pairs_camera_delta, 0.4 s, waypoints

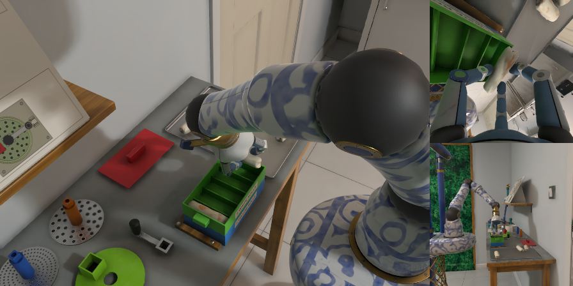R 61 22 871, 29 26 92, 43 -89 12, 33, tips 0 -25 146, 21 12 146, -21 12 146. Base. Camera 754, -1 -70 -72

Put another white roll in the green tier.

position x=+0 y=+5 z=+1 rotation rx=-0.1 ry=+0.5 rz=+0.3 grip=-15 thumb thumb_x=+0 thumb_y=+4 thumb_z=-2 index index_x=-2 index_y=-2 index_z=-1 middle middle_x=+1 middle_y=-2 middle_z=-1 | base forward=+0 left=+0 turn_left=+0.0
